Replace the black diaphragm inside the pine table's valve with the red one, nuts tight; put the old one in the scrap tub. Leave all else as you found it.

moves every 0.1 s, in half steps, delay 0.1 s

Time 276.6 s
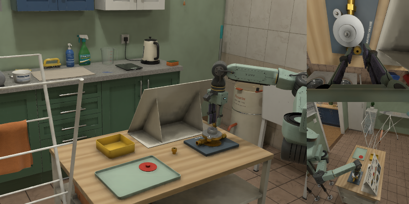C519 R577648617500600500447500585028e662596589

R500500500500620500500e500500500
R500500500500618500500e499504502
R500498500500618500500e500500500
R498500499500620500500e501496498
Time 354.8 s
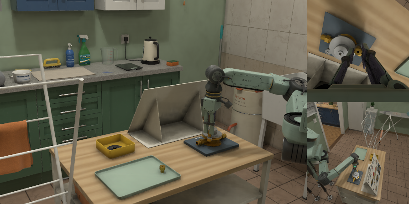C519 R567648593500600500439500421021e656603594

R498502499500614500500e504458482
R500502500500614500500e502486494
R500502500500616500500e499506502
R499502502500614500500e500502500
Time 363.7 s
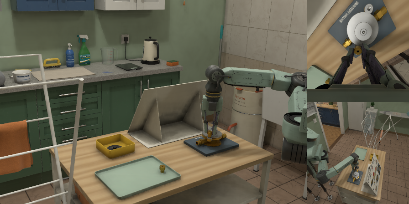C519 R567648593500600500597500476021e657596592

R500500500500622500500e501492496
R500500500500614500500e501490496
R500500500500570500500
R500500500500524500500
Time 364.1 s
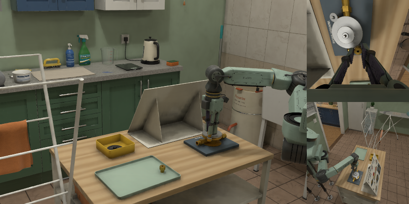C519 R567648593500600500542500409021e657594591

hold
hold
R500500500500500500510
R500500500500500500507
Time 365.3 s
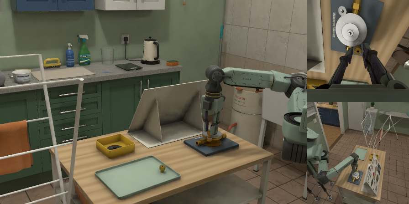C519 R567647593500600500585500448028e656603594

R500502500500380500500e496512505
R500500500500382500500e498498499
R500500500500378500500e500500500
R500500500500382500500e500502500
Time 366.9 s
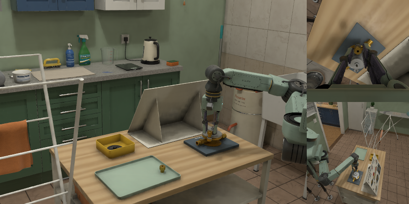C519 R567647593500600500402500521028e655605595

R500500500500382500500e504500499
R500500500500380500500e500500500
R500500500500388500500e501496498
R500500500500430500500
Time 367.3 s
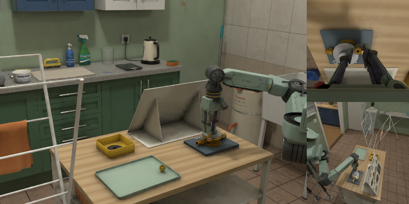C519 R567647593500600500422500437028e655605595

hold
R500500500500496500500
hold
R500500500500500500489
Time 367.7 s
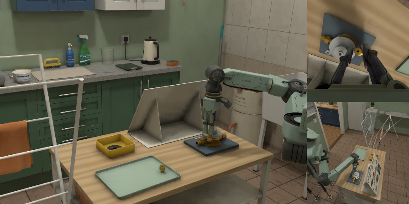C519 R567647593500600500445500416028e655605595

hold
hold
hold
hold
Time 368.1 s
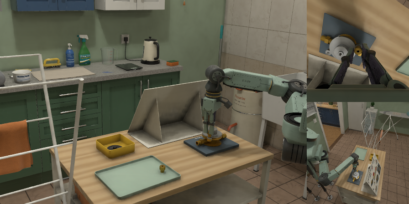C519 R567648593500600500445500416021e655605595

hold
R500500500500508500500
R500500500500550500500
R500500500500596500500e507458484
R500500500500616500500
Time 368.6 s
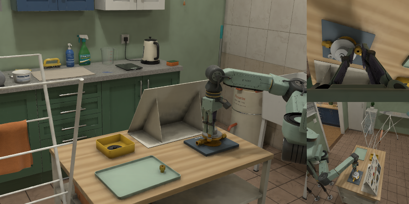C519 R567648593500600500426500433021e656604595

R500500500500620500500
R500500500500620500500e502482492
R498500499500618500500e499506504
R497500501500622500500e497500501
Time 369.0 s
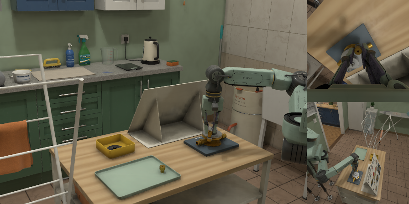C519 R567648593500600500401500515021e657595591

R499500502500620500500e499504502
R499500502500622500500e500500500
R499500502500620500500e500502500
R499500502502620501500e499504502
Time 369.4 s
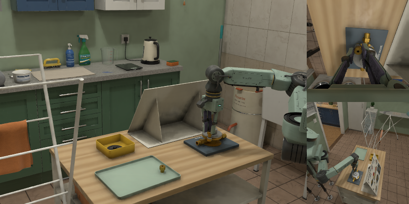C519 R567648593500600499450500587021e657596592

R499500502502622501500e500500500
R499500502500622500500e501494498
R499500502500622500500e501492496
R499500502500622500500e500502500
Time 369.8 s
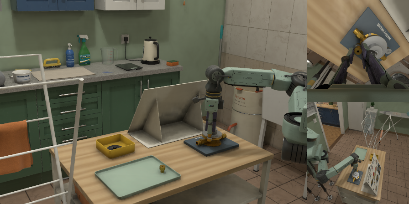C519 R567648593500600500537500593021e657596592

R499500502500620500500e501498498
R499500502500622500500e499502502
R499500502500620500500e500500500
R500500500500620500500e500500500
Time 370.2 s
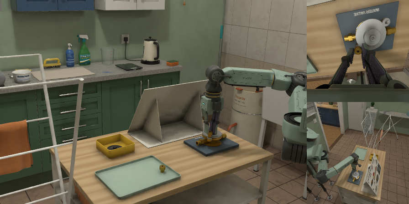C519 R567648593500600500596500529021e657596591

R500500500500622500500e499504502
R500500500500622500500e500498500
R500500500500620500500e498498499
R500500500500622500500e499492496
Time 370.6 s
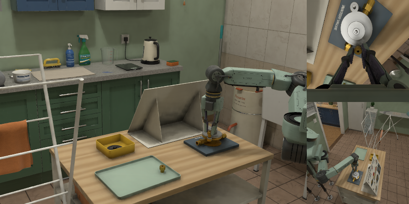C519 R567648593499600500583500444021e657596592

R500500500500614500500
R500500500500572500500
R500500500500528500500
hold
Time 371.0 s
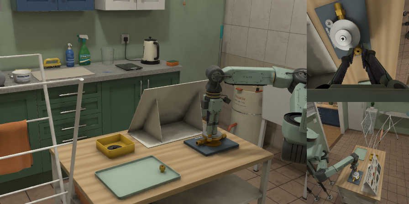C519 R567648593500600500532500405021e657592589

hold
R500500500500498500510
R500500500500498500507
hold
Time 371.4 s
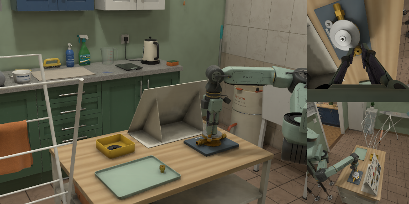C519 R567648593500600500531500405026e657592589

hold
R500500500500492500500
R500500500500450500500
R500500500500406500500e495546522
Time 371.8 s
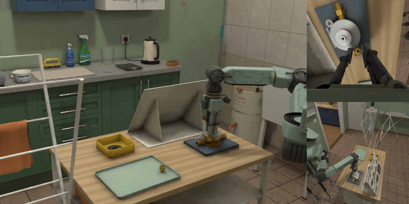C519 R567648593500600500538500408028e657592589

R500500500500386500500
R500500500501382498500
R500500500501378498500
R500500500500378500500e495520509
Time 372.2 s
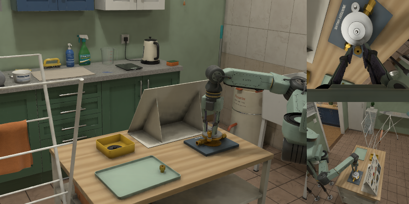C519 R567647593500600500598500478028e656604595

R500502500500380500500
R500500500500378500500e500498500
R500500500500380500500e498498499
R500498500500380500500e501490496
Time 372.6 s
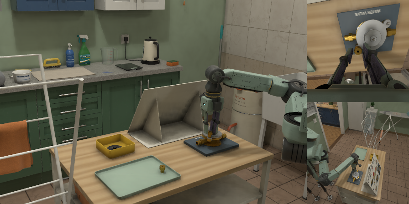C519 R567648593500600500578500563028e655605595

R500500500500382500500
R500500500502378501500e501496498
R500500500500378500500e500500500
R502498501500380500500e501490496
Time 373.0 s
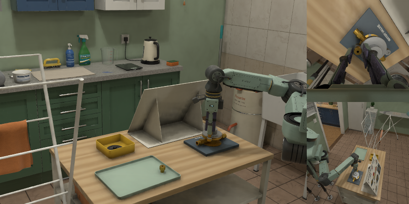C519 R567648593500600500512500599028e655605595

R500500500500378500500e500500500
R500500500500380500500e501494498
R498500499500378500500e497502501
R500500500500380500500e498498499
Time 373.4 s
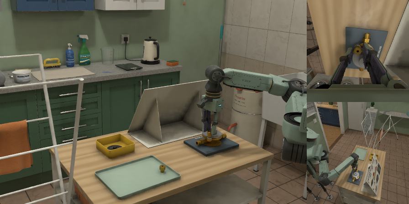C519 R567647593500600500430500571028e656604595

R500500500500378500500e499506502
R500500500500378500500e501496498
R500500500500382500500e502502501
R500500500500380500500e503496499
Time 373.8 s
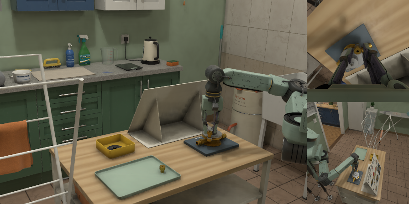C519 R567647593500600500401500489028e655604595

R500500500500380500500e499504502
R500500500500388500500e501496498
R500500500500430500500
hold
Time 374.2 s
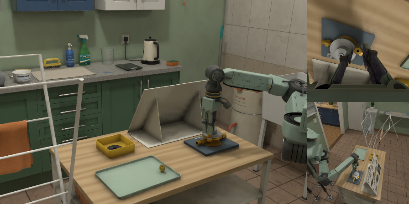C519 R567648593500600500441500419028e656604595

hold
R500500500500500500500
hold
R500500500500500500489
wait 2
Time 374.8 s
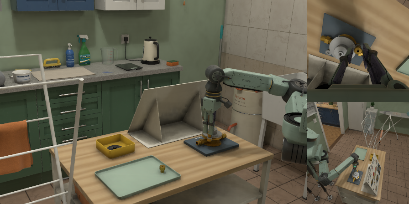C519 R567647593500600500445500417027e656604595

hold
hold
hold
R500500500500508500500
R500500500500550500500e505476491
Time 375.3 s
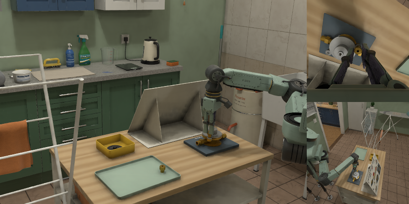C519 R567647593500600500445500417021e656604595

R500500500500596500500
R500500500500616500500
R500500500500618500500e501476490
R500500500500618500500e500486494
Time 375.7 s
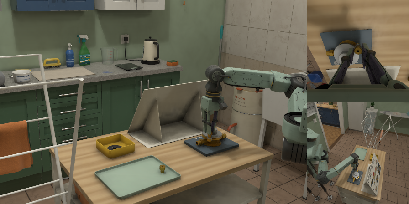C519 R567647593500600500408500462021e657598592

R500500500500618500500e498500499
R500500500500618500500e499494497
R499500502500622500500e498498499
R497500501500622500500e497500501
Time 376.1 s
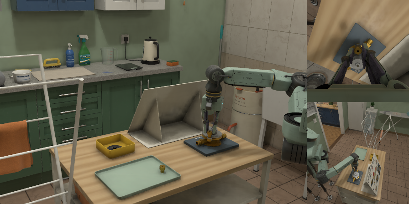C519 R567647593500600500412500547021e657596591

R497500501500622500500e497500501
R499500502500622500500e499504502
R499500502500620500500e500500500
R499500502500622500500e499504502
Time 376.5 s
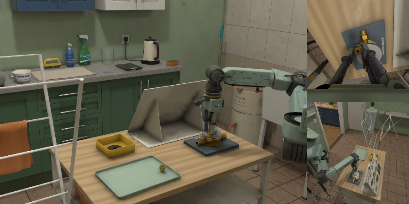C519 R567648593500600500482500598021e657596592

R499500502500620500500e500500500
R499500502500620500500e500500500
R499500502500620500500e501496498
R499500502502620501500e501496498
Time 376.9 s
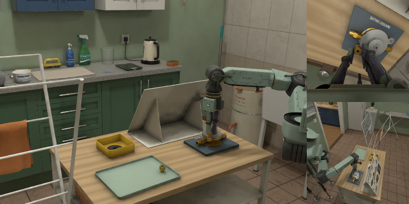C519 R567648593500600500574500567021e657596591

R499500502502620501500e499504502
R499500502500622500500e498498499
R499500502500620500500e497502501
R499500502500620500500e498498499
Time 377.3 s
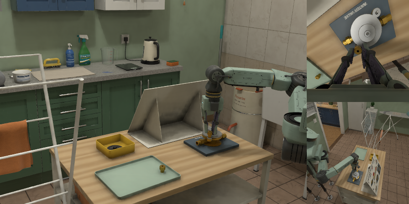C519 R567648593500600500599500485021e657596592

R500500500500622500500e499504502
R500500500500622500500
R500500500500614500500e501480490
R500500500500570500500
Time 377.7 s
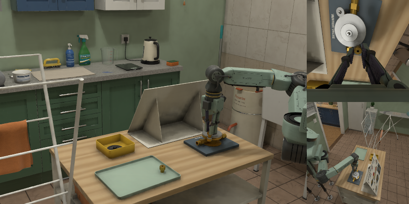C519 R567648593500600500559500419021e657595591

R500500500500526500500
hold
hold
R500500500500500500510
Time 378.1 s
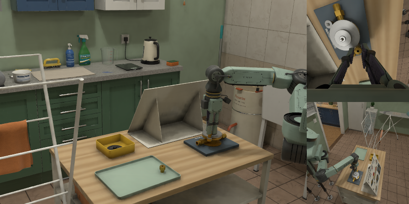C519 R567648593500600500531500405021e657593590

R500500500500500500507
hold
hold
R500500500500492500500
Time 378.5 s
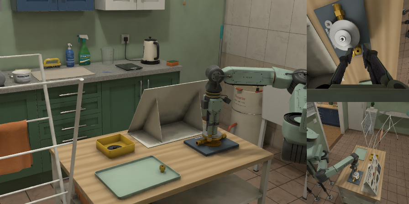C519 R567648593500600500531500405028e657593590

R500500500500452500500e496526513
R500500500500410500500
R500502500500390500500
R500502500500388500500
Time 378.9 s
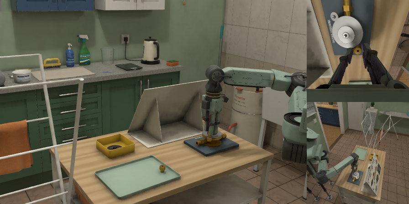C519 R567648593500600500562500421028e657598592

R498500499500384500500
R497500501500384500500e494514506
R500500500501386498500e497506503
R502500501500388500500e501494498
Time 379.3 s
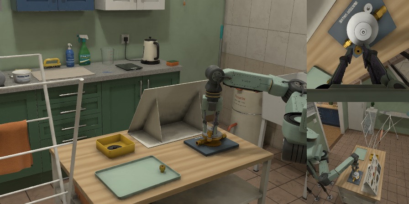C519 R567648593500600500600500494028e655604595

R500500500500386500500
R500500500500384500500e500500500
R500502500500388500500e500502500
R502500501500386500500e503492497
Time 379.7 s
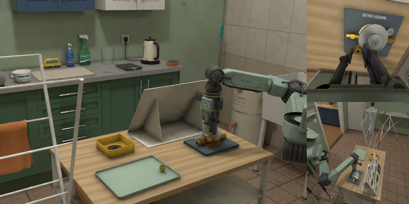C519 R567648593500600500570500571028e655605595

R500500500500386500500e500500500
R500500500500386500500e501494498
R498500499500386500500e499506502
R500498500500384500500e503494497
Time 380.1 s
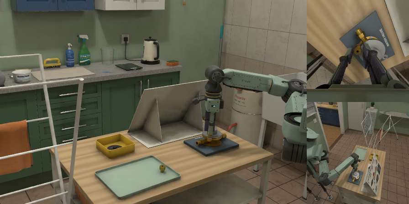C519 R567648593500600500483500599028e655605595

R500500500500384500500e500502500
R500500500500384500500e500500500
R500500500500386500500e497502501
R500500500500384500500e501494498
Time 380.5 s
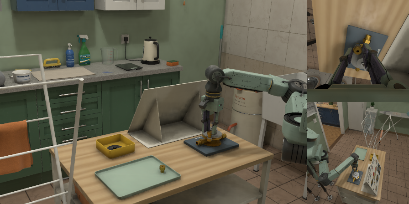C519 R567648593500600500415500552028e655605595

R500500500500384500500e500500500
R500500500500394500500e500500500
R500500500500434500500
R500500500500476500500
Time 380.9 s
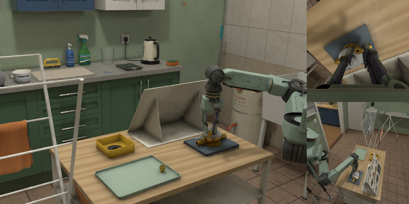C519 R567648593500600500402500482028e655605595

hold
R500500500500500500500
R500500500500500500472
hold
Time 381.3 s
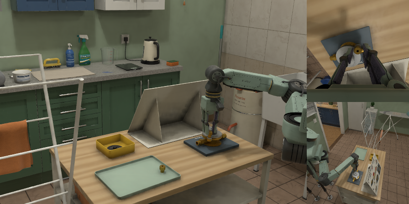C519 R567648593500600500404500471028e655605595

hold
hold
hold
hold
